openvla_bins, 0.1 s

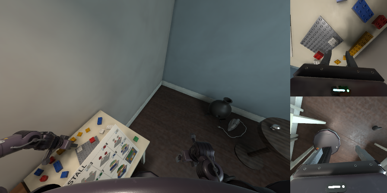R 248 372 590, 0 67 74, 100 -1 1, 110. L -487 323 669, 3 50 87, -99 -11 10, 45. Base. Camera 804, 0 -67 -75

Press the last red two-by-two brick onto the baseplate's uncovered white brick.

128 128 128 128 128 128 255 114 135 126 128 111 109 105 128 128 128
